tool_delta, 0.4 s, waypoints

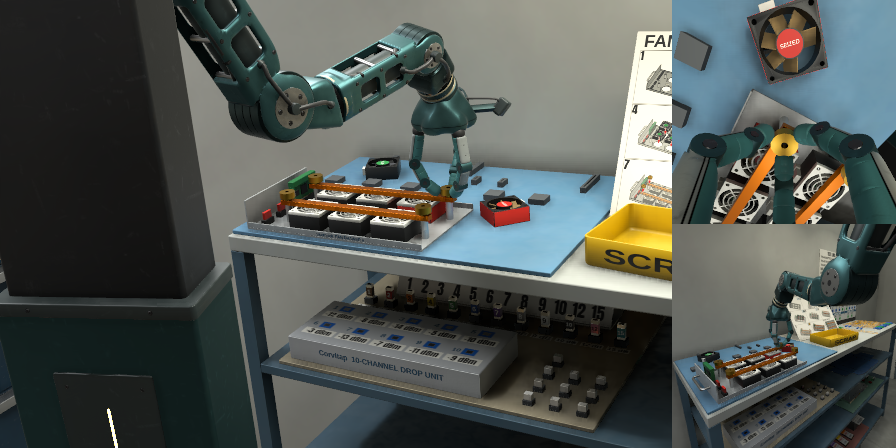R 127 494 1458, 0 100 0, -55 0 -84, 22, tips 0 -19 153, 17 10 153, -17 10 153. Base. Camera 1444, -4 35 94, 99 11 0

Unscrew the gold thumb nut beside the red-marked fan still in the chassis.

R500500500500500418483t500515493i484491491m517491491 B500500500
